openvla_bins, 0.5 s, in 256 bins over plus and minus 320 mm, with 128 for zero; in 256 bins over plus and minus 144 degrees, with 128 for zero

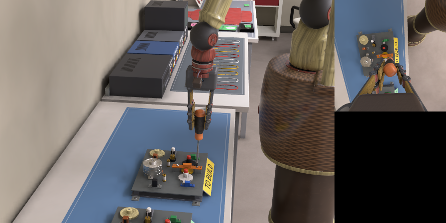R 100 33 1494, -2 90 44, 98 10 -16, 32. Base. Camera 847, 0 -91 -41

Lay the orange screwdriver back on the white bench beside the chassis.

100 107 149 134 128 126 39 128 128 128
